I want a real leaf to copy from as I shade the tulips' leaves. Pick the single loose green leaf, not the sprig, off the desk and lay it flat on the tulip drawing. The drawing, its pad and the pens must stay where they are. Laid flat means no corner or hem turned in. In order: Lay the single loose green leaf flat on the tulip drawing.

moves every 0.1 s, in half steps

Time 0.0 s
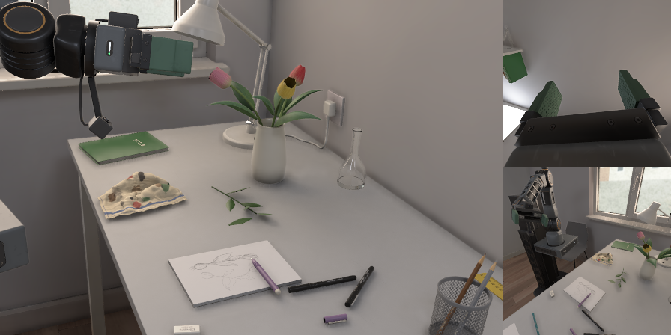C524 R482544438598511514483529594094e366507473

R500500500500500500485
R500510508497498504500
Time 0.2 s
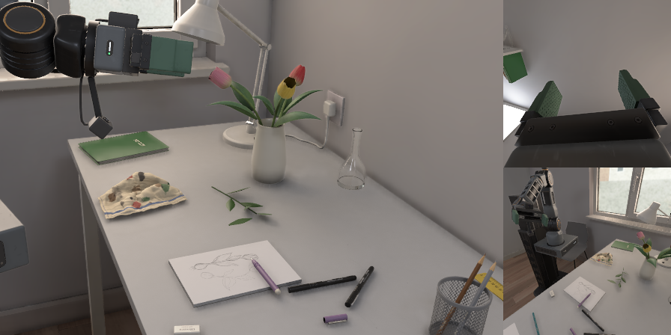C524 R482544438598512514483529594094e366507473

R502524523494492509500
R504540540491486516500
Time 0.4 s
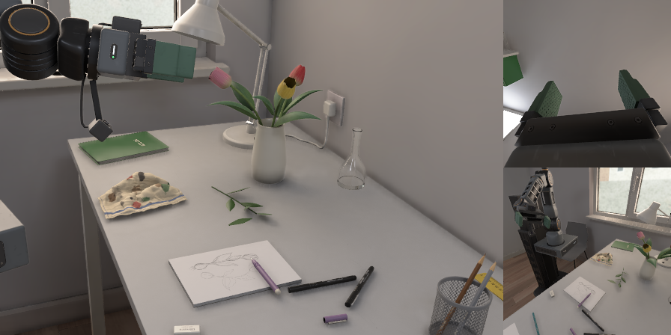C524 R482548441597516518478531592090e366507473

R506554552487482524500
R506562560483480525500
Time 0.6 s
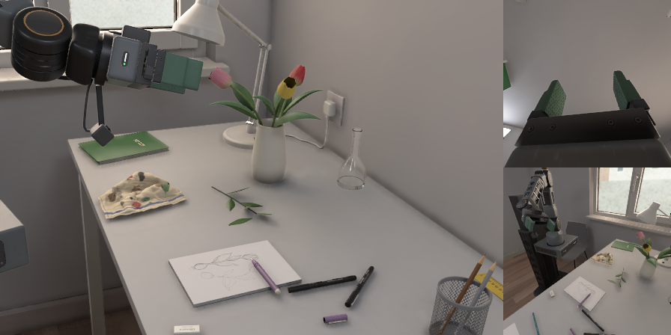C524 R483554447594526523469534589079e367507472

R506562560483480525500
R504562560481478525500
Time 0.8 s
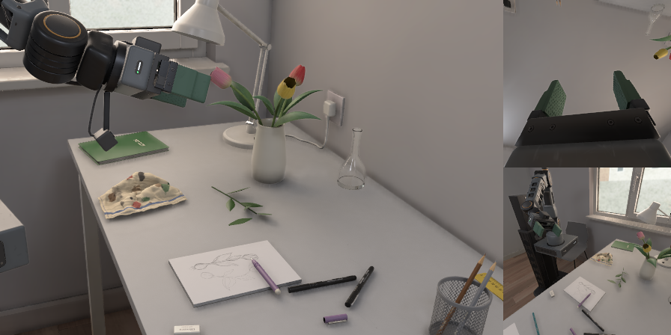C524 R483561454589537528459536584079e368507471

R505562558479478522500
R505560558480478520500
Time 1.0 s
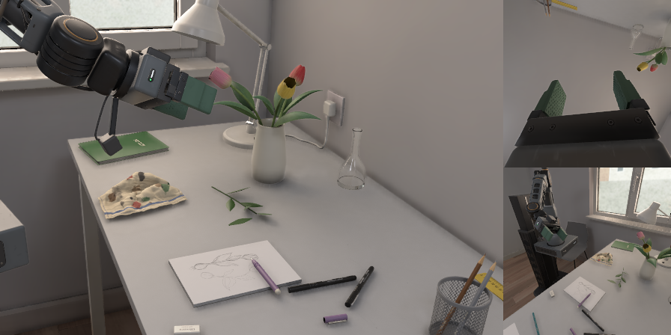C524 R484568460583546532449539577079e370507470

R505560558480476520500
R503560556478476518500
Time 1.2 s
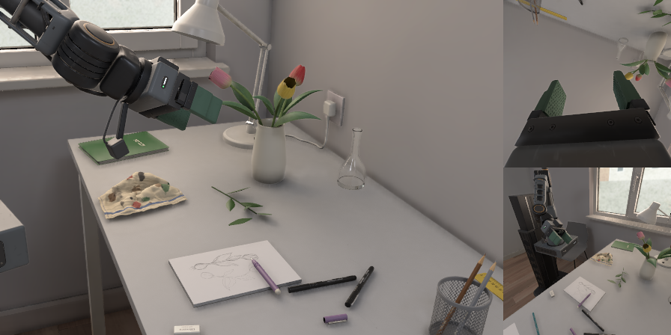C524 R484574467576555535439540568079e373507470

R503560556478476518500
R503556556478476516500
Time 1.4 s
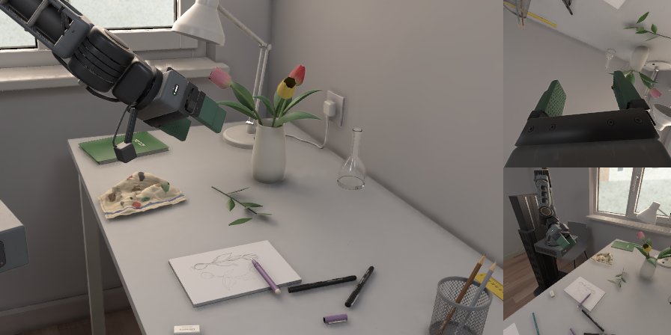C524 R485581473569562537431541559079e377508469

R503556556477476514500
R503558554475474511500
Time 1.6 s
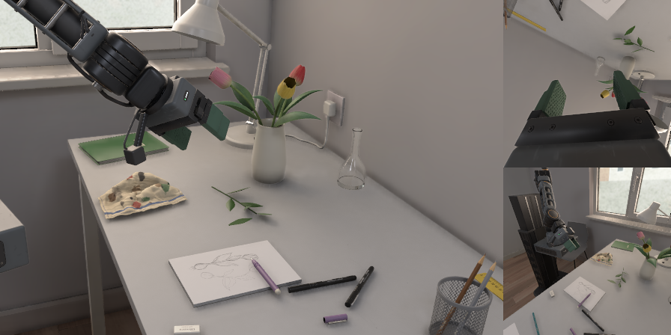C524 R485587479562569537424543549079e381508469

R503558554475474511500
R505558554476474509500
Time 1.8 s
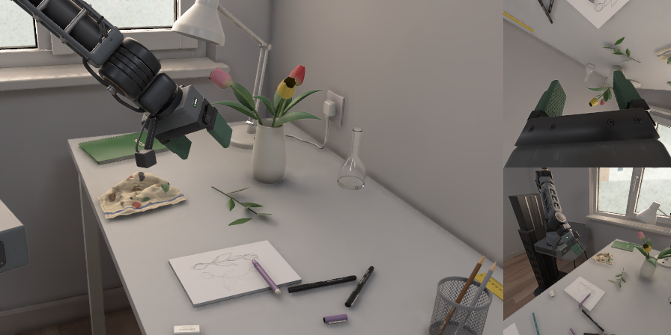C524 R486593485556575536418544537079e386509470

R505556554476474507500
R505556554476474505500
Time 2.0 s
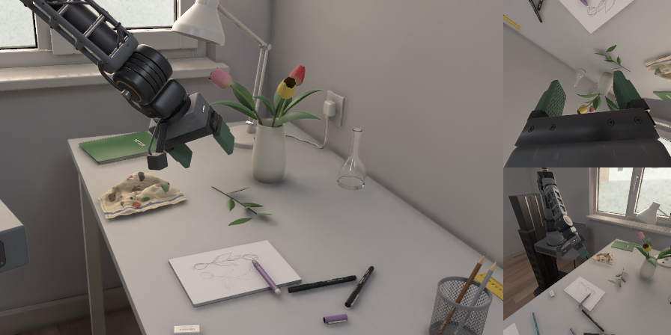C524 R487600491550579534414544524079e391510471

R503556554476472505500
R505556554477472503500
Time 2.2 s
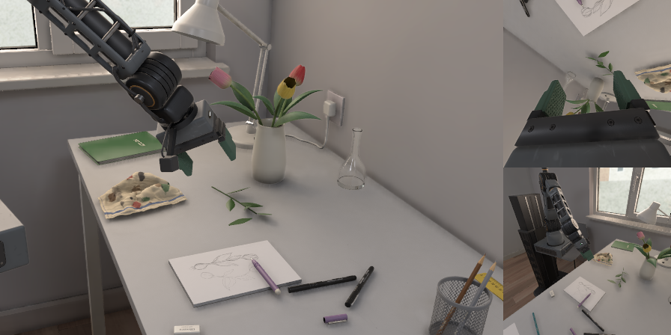C524 R487606497545583532411544511079e396512474

R505556554477472502500
R505556554478472500500
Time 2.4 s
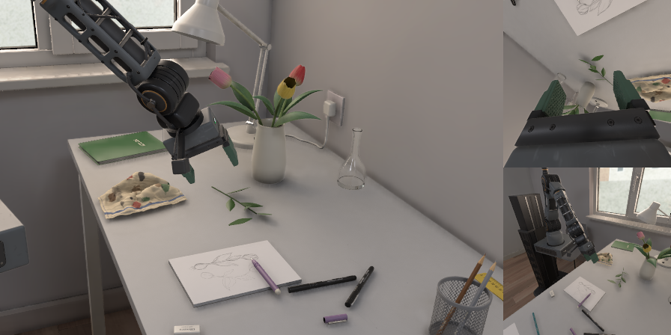C524 R488612503542586529410544497079e401514476

R505558556478472498500
R507558556478470496500
